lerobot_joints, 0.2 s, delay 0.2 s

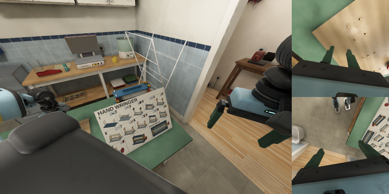R joints 102 29 -62 116 -76 115 -90, 346 -116 1193, 0 0 -100, 0 100 0, 110. L joints 92 113 -101 107 -92 71 -84, 194 630 942, -2 0 -100, -98 -21 2, 40. Torso joints 504. Base. Head 27 40. Camera 107 38 1439, 68 35 -64, 45 -89 0
{"right_j1.pos": 102.0, "right_j2.pos": 29.4, "right_j3.pos": -62.2, "right_j4.pos": 116.4, "right_j5.pos": -75.6, "right_j6.pos": 114.6, "right_j7.pos": -89.6, "right_grip.pos": 100, "left_j1.pos": 91.9, "left_j2.pos": 112.9, "left_j3.pos": -101.4, "left_j4.pos": 106.6, "left_j5.pos": -92.2, "left_j6.pos": 71.0, "left_j7.pos": -83.9, "left_grip.pos": 37, "t1.pos": 503.8, "forward.pos": 0.0, "left.pos": 0.0, "turn_left.pos": 0.0, "pan.pos": 27.0, "tilt.pos": 39.9}

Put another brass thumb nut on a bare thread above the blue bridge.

{"right_j1.pos": 101.7, "right_j2.pos": 29.4, "right_j3.pos": -62.3, "right_j4.pos": 116.3, "right_j5.pos": -75.8, "right_j6.pos": 114.6, "right_j7.pos": -89.7, "right_grip.pos": 100, "left_j1.pos": 91.7, "left_j2.pos": 119.6, "left_j3.pos": -107.3, "left_j4.pos": 96.8, "left_j5.pos": -88.3, "left_j6.pos": 65.4, "left_j7.pos": -97.4, "left_grip.pos": 37, "t1.pos": 504.7, "forward.pos": 0.1, "left.pos": -0.1, "turn_left.pos": 0.0, "pan.pos": 27.0, "tilt.pos": 39.9}
